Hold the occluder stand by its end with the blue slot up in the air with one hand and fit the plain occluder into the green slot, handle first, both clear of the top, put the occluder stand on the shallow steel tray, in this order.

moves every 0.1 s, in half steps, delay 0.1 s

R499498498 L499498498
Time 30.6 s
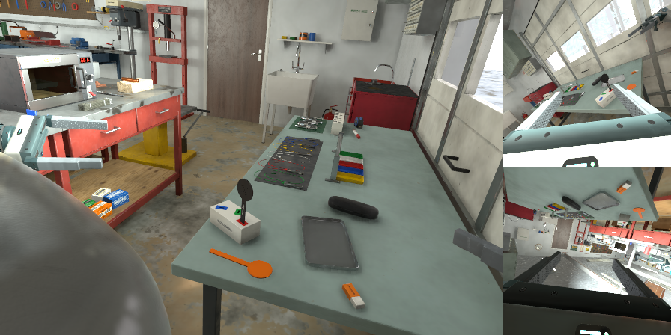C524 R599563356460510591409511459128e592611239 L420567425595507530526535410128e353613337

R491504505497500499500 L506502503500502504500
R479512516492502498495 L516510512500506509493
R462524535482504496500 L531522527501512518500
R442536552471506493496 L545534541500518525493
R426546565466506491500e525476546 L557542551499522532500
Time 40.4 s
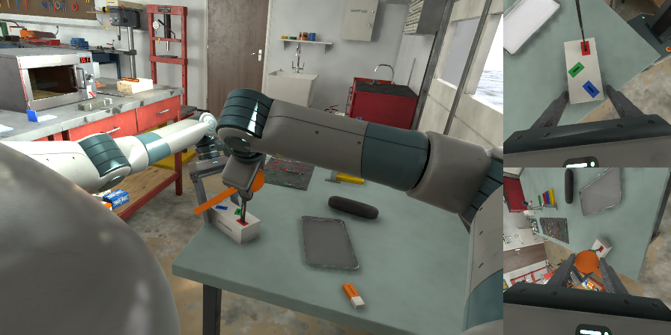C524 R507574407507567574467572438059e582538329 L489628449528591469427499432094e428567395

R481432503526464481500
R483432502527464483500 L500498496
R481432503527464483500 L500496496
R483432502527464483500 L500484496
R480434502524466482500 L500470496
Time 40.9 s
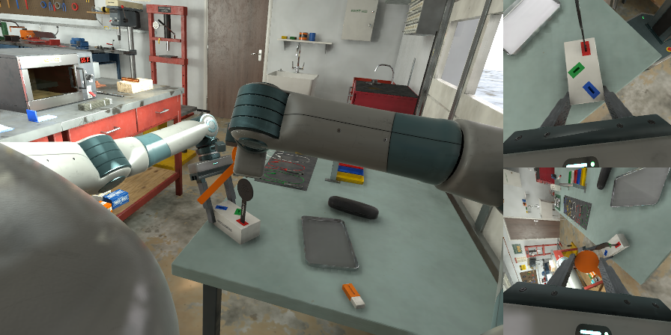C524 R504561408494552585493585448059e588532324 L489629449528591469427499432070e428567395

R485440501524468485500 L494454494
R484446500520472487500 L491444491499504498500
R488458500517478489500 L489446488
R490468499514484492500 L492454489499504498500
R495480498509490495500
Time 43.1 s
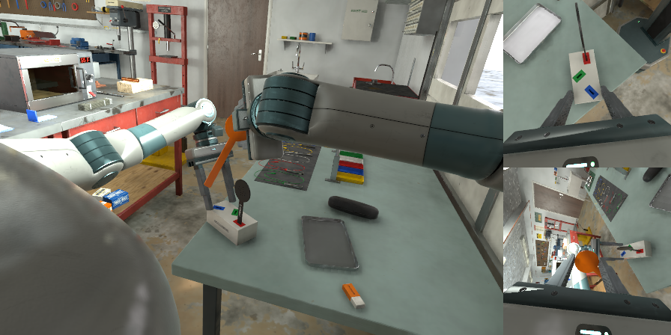C524 R499547409477536590516593467059e594528318 L488618447529590468425500433069e424566396

hold
hold
hold
L501498497
L501504497
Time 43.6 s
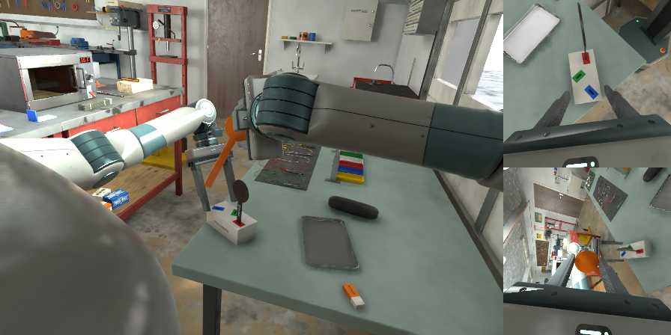C524 R499547409477536590516593467059e594528318 L487618447528590467425500434085e424566396

L500512496501498502500
L498524496
L498532496
L499538498500498500500
L499540498
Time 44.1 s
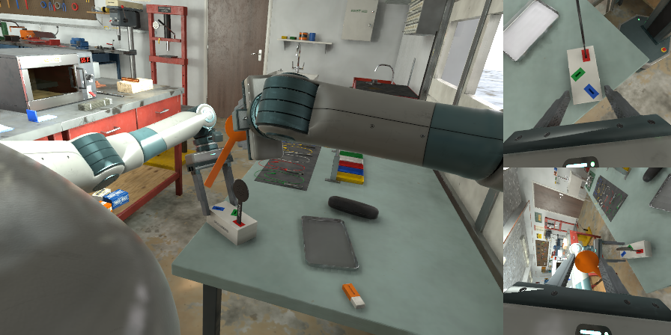C524 R499547409477536590516593467059e594528318 L487622448528591468425499433085e425567396

L498534496502498499500
L498524496502498499500
L498514496
L500506496500498500500
L500500496
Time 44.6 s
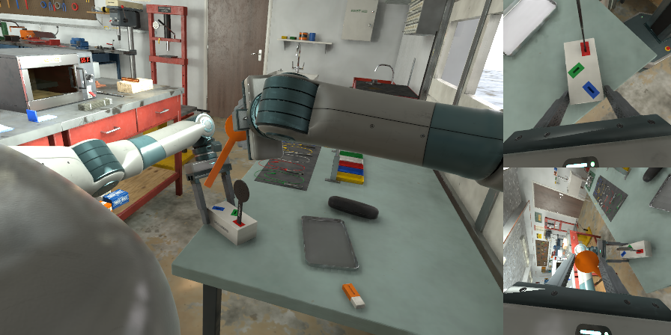C524 R499547409477536590516593467059e594528318 L487628448529590468426500433085e425570395

hold
hold
L500498496500500500472
hold
hold
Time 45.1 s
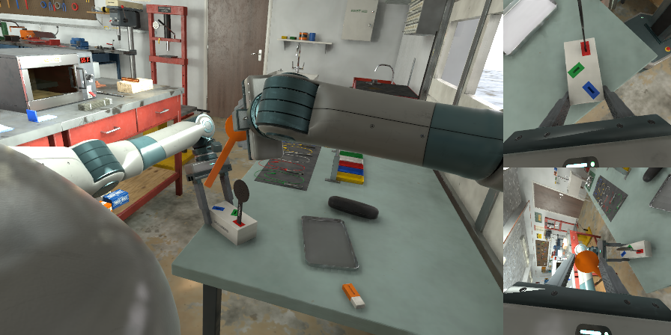C524 R499547409477536590516593467059e594528318 L487629448529590468427500432069e425570395

hold
L501492497
L501480497
L501464497
L500446496500502500500
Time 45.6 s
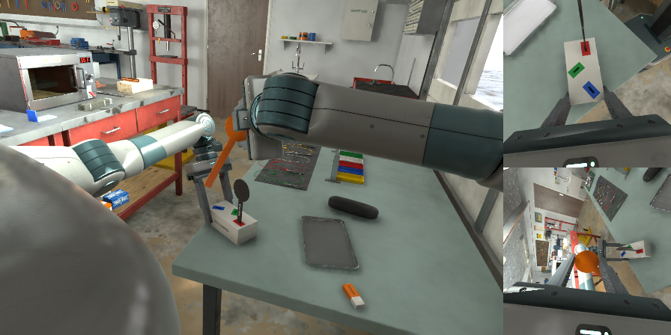C524 R499547409477536590516593467059e594528318 L487627448528591468427499432070e425570395

L502440495
L503444494499504498500
L503458494
hold
hold
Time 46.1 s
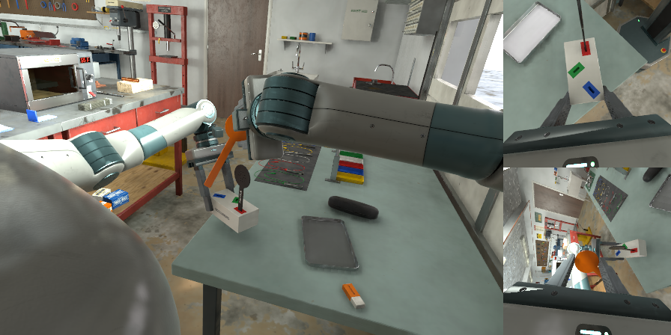C524 R499547409477536590516593467059e594528318 L488618447528590468425500433070e424566396

hold
hold
R495490496504496498500 L493484495499504498500
R492480498507492496500 L486472492499508498500e495480507
R489470497512486493500 L475454484498514496500
